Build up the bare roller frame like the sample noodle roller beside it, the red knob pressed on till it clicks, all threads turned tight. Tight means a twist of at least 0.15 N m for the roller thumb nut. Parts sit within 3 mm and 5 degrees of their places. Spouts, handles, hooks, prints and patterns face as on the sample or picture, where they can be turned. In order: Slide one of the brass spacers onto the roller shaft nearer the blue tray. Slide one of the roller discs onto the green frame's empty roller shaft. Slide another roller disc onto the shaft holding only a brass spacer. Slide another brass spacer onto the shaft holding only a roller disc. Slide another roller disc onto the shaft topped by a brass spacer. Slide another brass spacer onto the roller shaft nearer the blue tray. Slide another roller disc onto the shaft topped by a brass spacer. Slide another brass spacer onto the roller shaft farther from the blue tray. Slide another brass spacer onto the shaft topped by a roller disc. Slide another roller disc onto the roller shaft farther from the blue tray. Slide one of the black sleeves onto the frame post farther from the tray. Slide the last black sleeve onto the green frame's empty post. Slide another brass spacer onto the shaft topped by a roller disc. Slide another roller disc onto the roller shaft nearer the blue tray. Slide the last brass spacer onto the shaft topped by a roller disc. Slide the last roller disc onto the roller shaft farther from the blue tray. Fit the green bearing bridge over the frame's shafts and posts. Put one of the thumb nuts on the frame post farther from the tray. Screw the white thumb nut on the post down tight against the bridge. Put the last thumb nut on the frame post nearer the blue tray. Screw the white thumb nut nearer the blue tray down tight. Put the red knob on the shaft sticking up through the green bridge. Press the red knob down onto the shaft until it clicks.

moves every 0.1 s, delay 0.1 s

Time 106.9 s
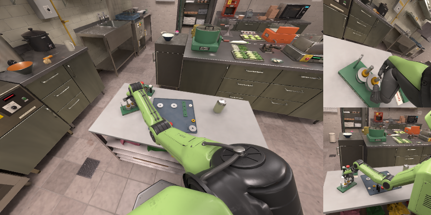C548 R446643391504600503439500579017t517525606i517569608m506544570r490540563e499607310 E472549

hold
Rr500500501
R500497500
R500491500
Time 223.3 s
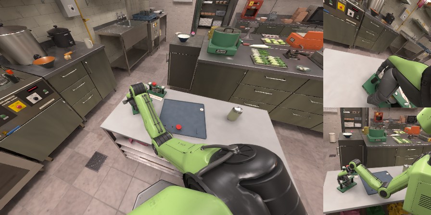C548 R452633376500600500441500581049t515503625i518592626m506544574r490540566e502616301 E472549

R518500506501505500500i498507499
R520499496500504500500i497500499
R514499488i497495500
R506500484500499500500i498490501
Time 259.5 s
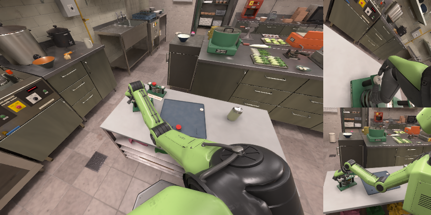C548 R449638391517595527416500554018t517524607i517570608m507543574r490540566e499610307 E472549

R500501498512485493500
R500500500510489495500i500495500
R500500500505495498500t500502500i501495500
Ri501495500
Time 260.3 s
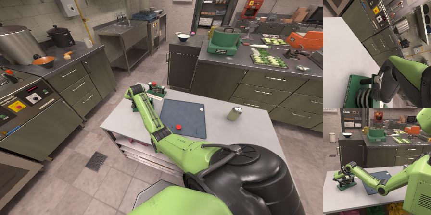C548 R449638391518591537410500544008t517530606i518564608m507543573r490540566e500612305 E472549

R501500501488515507500t503521489i505478486m500500497r500500497
R502500501488517508500t503522488i505477486m500500497r500500497
R501500501488518509500m500500497
R501500501489518509500m500500497r500500497
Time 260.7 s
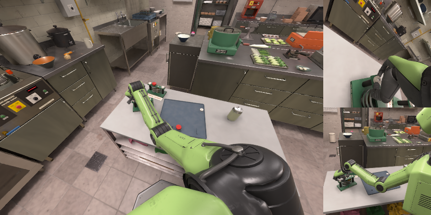C548 R449638391513598516424500565008t518530606i518563608m507543569r490540562e499608309 E472549

R501500500490518510500m500500497r500501497
R502501500491519510500
R502501500492519510500m500500497r500501497
R502501500493519511500
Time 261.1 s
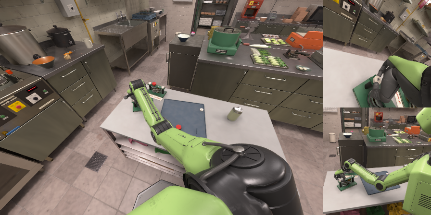C548 R449638391501600501445500584008t519530607i518563608m507543566r490541558e500607311 E472549

R501501499494518511500
R501501499495518511500t501522487i505477485m500501498r500501499
R501501499495516511500
R501501499497512509500
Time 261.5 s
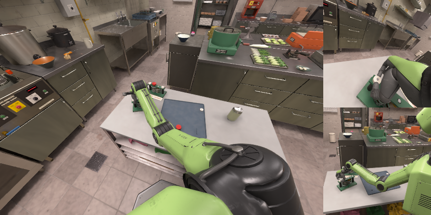C548 R449638390483598495469500595008t519530607i518563608m507544563r490542556e502610309 E472549

hold
R500500499499502501500
hold
hold
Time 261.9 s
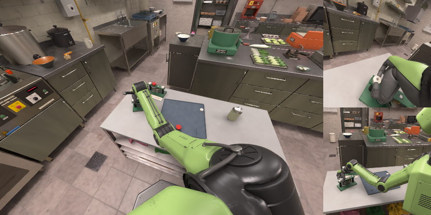C548 R449638390479598494475500597008t519530607i518563608m507544563r490542556e503611309 E472549

Rt500513494i503486493
Rt500501500i500498500
Rt500499500i499501500
R499501499t500497501i499503500
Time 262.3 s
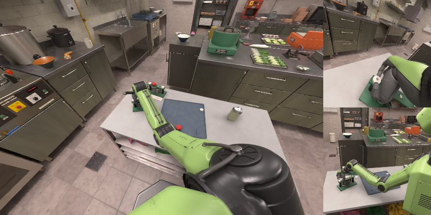C548 R449638390479598494475500597010t519529607i518564609m507544563r490542556e503610309 E472549

Rt500495501i500503499
Rt499494500i499506499m500500502r500499502
Ri499504499m500500506r500499505
Rt498499499m500500507r500499505
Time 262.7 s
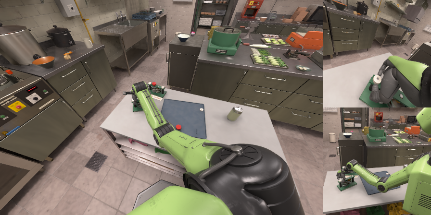C548 R449638390479598494474500597018t518524608i517570608m507544565r490541558e503611309 E472549

Rm500500506r500499506
Rm500500505r500499505
Rt500500499m500499504
R500499500
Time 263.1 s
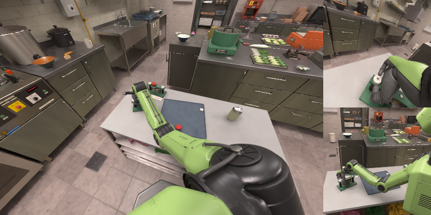C548 R449638390479598494474500597018t517524607i517570608m507543573r490540565e503611309 E472549

hold
Rr500500501
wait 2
R500500500501496497500
R499500500502492494500
R499499500503491494500
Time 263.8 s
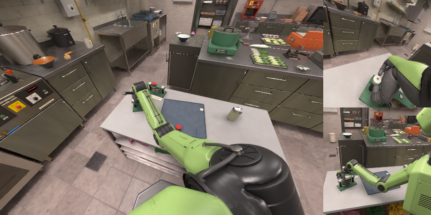C548 R449638390482598494470500596018t517524606i517570608m507543574r490540566e502610309 E472549

R499499500503490493500
R499500500504487491500
R499500500505484490500
R499500500506483489500
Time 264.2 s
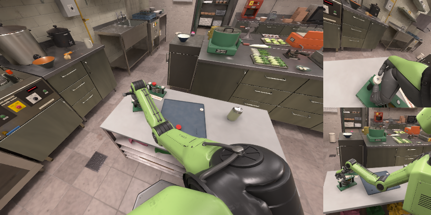C548 R449638390495600498454500589018t517524606i517570608m507543574r490540566e501608310 E472549

R498499500507482490500
R499500499508482490500
R499500499508482490500
R499500499509482491500
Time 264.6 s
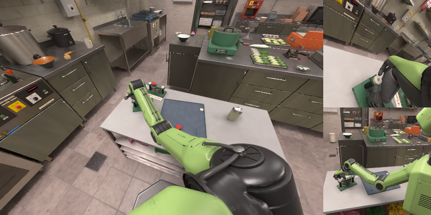C548 R449638391509599509431500573018t517524606i517570608m507543574r490540566e499608310 E472549

R499500499510483492500
R499501498511483492500
R499500499512484492500t500504500i500496500
R500500499512486493500i501495500
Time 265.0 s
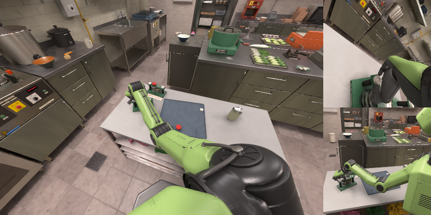C548 R449638391517594528415500552018t517524606i517570608m507543574r490540566e499610307 E472549

R500500499511488495500t500504500
R500501499506493497500i501495500
Rt501502500i499500500
R500500500i500501500
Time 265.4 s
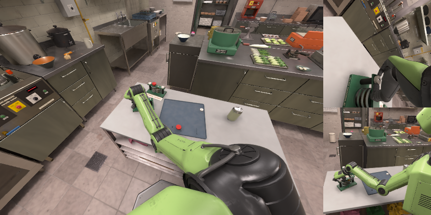C548 R449637391518589543408500540010t517528606i518565608m507543574r490540566e500613304 E472549

R500500500499501500500t500503500
R500500500495505503500t500503500
R500500501491511505500t500499500i500499500
R501500502488514507500t501507496i501491496m500500499r500500498
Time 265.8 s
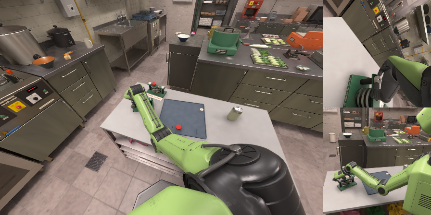C548 R449638391518591537411500545009t517530607i518566608m507543574r490540566e499611306 E472549

R501500502487516508500t502516492i503483492m500500497r500500497
R501499501488518508500t502522488i504479488
R501499501489518509500m500500497r500500497
R501500501491518509500t503523487m500500497r500500497
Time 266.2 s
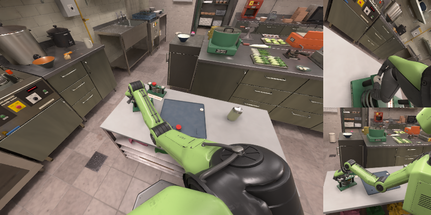C548 R449638391512598513427500568008t517531606i519564607m507543571r490540563e499608310 E472549

R501500500491518510500i503479488m500500497
R501501500492519510500i503479487m500500497r500501497
R501501501493519511500
R501501501494518511500m500500497r500501497
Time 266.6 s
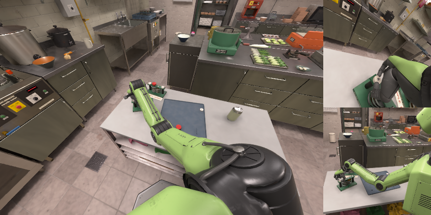C548 R449638390500600501446500584007t518531607i518564608m507543567r490541560e500608310 E472549

R501501500494518511500
R501501500495517511500
R501501500497515510500m500501498r500501498
R500501500498509507500
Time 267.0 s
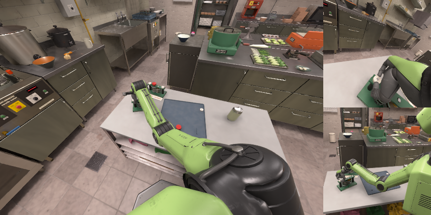C548 R449638390483598495469500595007t519531607i518564608m507543565r490541557e502610309 E472549

hold
hold
Rt501518490i503483491m500501499r500501500
Rt500506497i501494497m500501500r500501500
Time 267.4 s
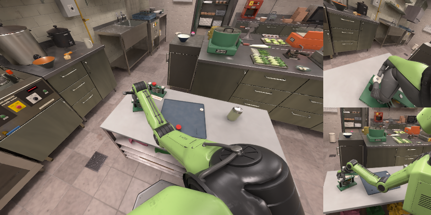C548 R449638390479598494475500597008t519531607i518564608m507544563r490542556e503611309 E472549

Rt500499500i500501500m500500501r500499500
Rt500498500i500502500m500499501r500499500
R500501500t499496501i499504500
R500501500t499496500i499504500
Rt499495500i500504500m500499504r500499504
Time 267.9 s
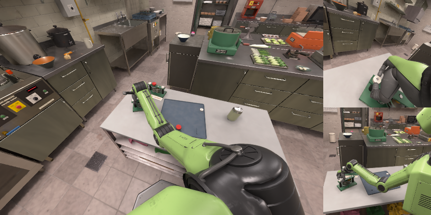C548 R449638390479598494475500597014t518527607i517568608m507544564r490542556e503611309 E472549

Rt499497499i500502500m500500506r500499505
Rm500499507r500499505
Rm499500506r500499506
hold
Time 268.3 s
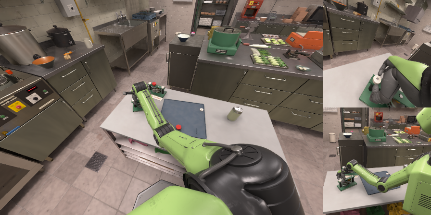C548 R449638390479598494474500597017t517524607i517570608m507543571r490541561e503611309 E472549

Rm500501502r500500504
Rm500500501
Rm500500501
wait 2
R499499500502494495500
